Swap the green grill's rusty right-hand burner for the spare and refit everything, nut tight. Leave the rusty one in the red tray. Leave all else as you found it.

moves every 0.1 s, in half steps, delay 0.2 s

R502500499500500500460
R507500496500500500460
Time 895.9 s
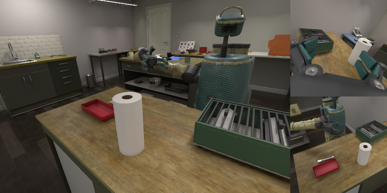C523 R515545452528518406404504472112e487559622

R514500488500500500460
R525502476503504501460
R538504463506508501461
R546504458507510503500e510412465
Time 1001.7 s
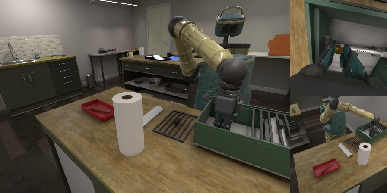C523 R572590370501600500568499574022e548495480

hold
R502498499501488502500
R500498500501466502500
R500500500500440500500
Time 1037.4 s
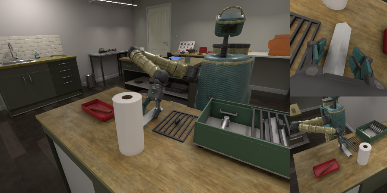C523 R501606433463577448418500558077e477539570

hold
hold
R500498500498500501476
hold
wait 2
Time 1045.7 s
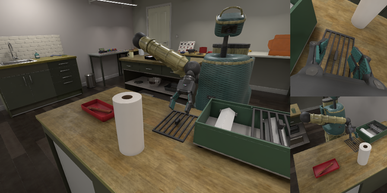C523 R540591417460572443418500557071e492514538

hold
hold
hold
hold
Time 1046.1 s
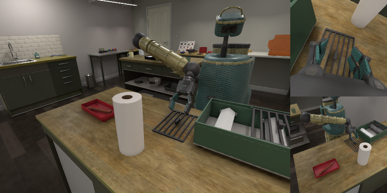C523 R540591417460572444418500557071e492514538

R497504495500500500461
R492512488
R491528487e489520483
R492542488
R496546493
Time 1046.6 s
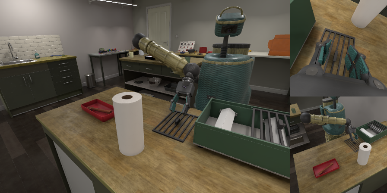C523 R539595414460572444418500558032e491516536

R499540498498500501500
R503528501
R501516502
R500506500
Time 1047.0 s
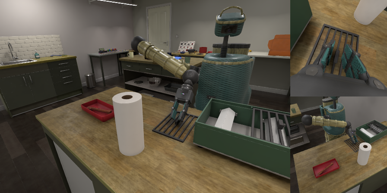C523 R538603414460572443418500558032e489520532

R500502500
hold
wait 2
R502500499500500500468
R503502501
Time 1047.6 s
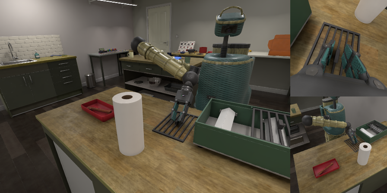C523 R538603414460572443418500558032e489520532

hold
R500500500
hold
hold
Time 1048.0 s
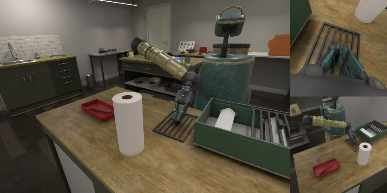C523 R538604414460572443418500558012e489520531

R500490500
R500476500
R502450499
R504426499
R509402499
R511392495
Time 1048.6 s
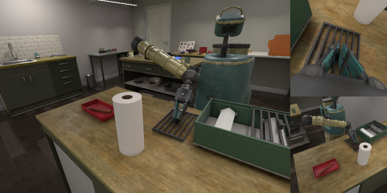C523 R538598414460572443418500558012e490516535

R517390489e524462518
R523394485
R533400478
R544406472
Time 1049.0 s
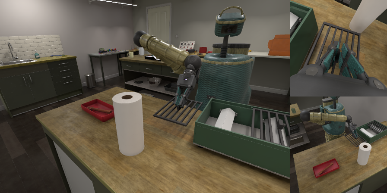C523 R541573412460573444418500558012e496508539

R559420462
R570440454
R582466446
R587488443
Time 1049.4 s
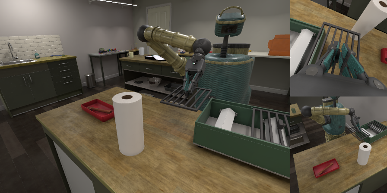C523 R551558405460572444418500558012e506498531

R585512444e553486413
R582526446500500500500
R574536452
R565536460
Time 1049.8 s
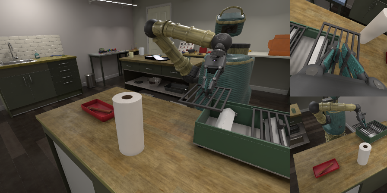C523 R568558393460572444419500558012e518494513

R549532473
R533528481
R516520492
R506512498
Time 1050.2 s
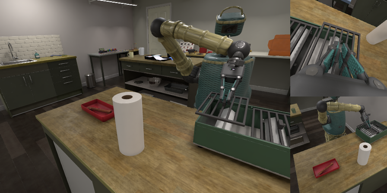C523 R581567384460572444419500558012e526495500

R502504503
hold
hold
hold
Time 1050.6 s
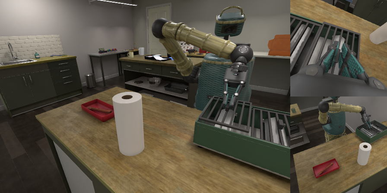C523 R582569384460572444418500558012e526495499

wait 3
R499502503
R499510503
R499518503
R501520502
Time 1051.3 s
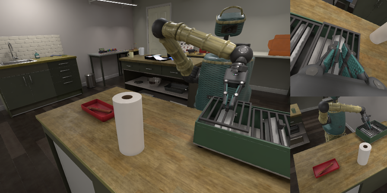C523 R582571384460572444418500558012e526496499

R501516502
R501510502
hold
hold
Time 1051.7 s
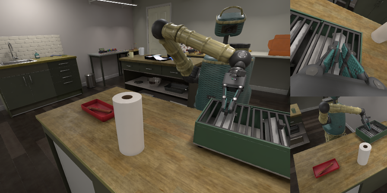C523 R582575384460572444419500558012e526497497

R501500502
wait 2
R500502500500500500512
R500500500
R500498500
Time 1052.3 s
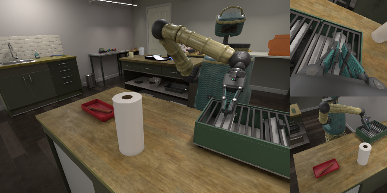C523 R582575384460572443419500558017e526497497

hold
hold
hold
R501490502500500500521
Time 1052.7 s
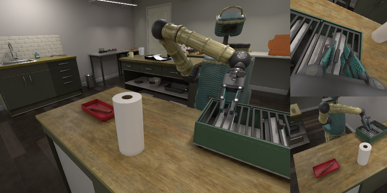C523 R582575384460572443419500558024e526497498

R502480503
R509464511
R517454522
R527440537
R535432549
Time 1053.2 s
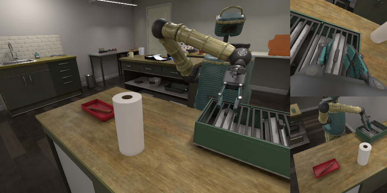C523 R583568386460572443418500558045e526494501

R536432551
R535438549
R529448541
R524460532e507486522
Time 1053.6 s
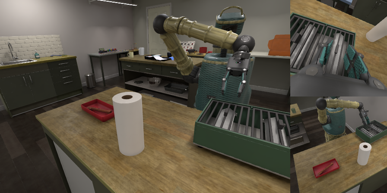C523 R590555396460572443418500558045e530487510

R516474521
R508484512
R503492505
hold
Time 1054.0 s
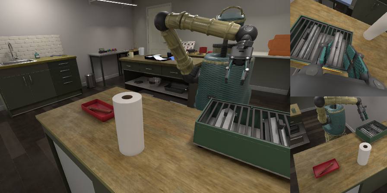C523 R594548402460572443418500558045e531484513

hold
hold
hold
hold
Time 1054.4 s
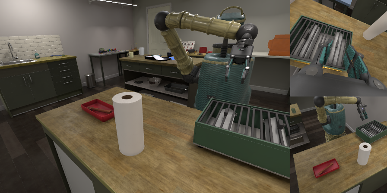C523 R595547402460572443418500558045e531484514

hold
hold
hold
hold
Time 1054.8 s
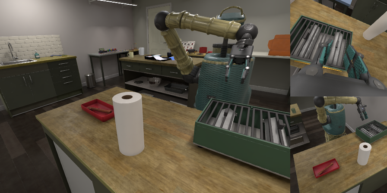C523 R595547402460572443418500558045e531484513

hold
hold
hold
hold
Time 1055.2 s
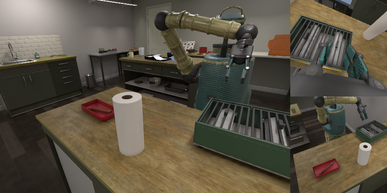C523 R595547402460572443418500558045e531484513

done
